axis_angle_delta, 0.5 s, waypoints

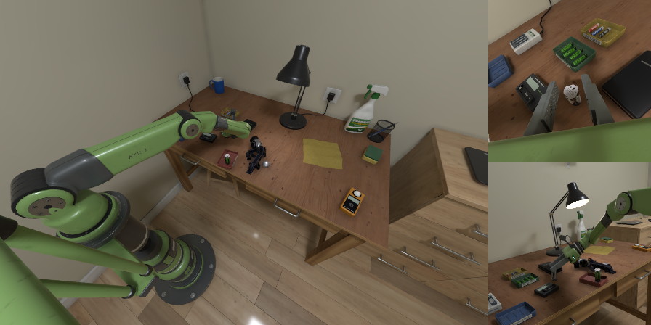R 636 15 58, 43 74 -53, 86 -50 0, 40. Camera 66 -441 631, 55 32 -77, 51 -86 0

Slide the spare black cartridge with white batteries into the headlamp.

position: 0.0 0.0 0.0; gripper: 0.0
